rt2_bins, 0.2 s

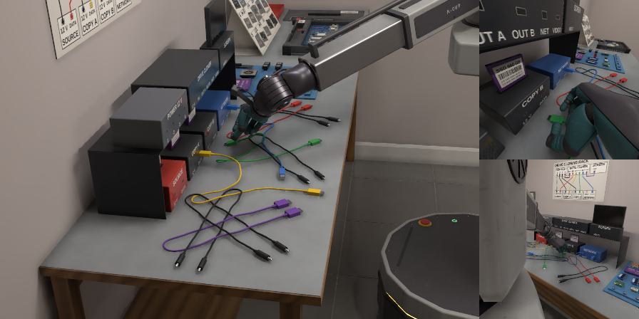R 643 491 36, 50 22 -84, 34 -94 -4, 9, tips 17 28 104, 18 68 105, 6 36 86, -9 33 81, -20 35 76. Base. Camera -49 1918 777, 38 -80 -46, -91 -41 -4

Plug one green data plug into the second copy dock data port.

0 126 129 122 125 136 128 229 128 128 128 128 128 128 128 128 128 128 128 128 129 126 125 128 128 128
